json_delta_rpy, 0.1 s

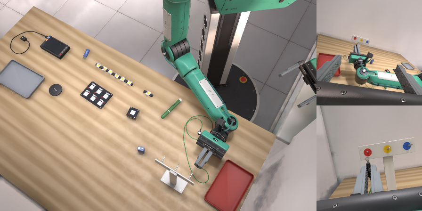R 561 -235 157, 73 -65 22, -67 -74 1, 7. L 378 101 301, 38 -92 -7, -88 -38 27, 110. Camera 794 -361 1220, -41 0 -91, 11 99 -4

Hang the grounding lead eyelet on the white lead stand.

{"right": {"position": {"x": 2.0, "y": -1.8, "z": 1.9}, "grip": 0.00}}
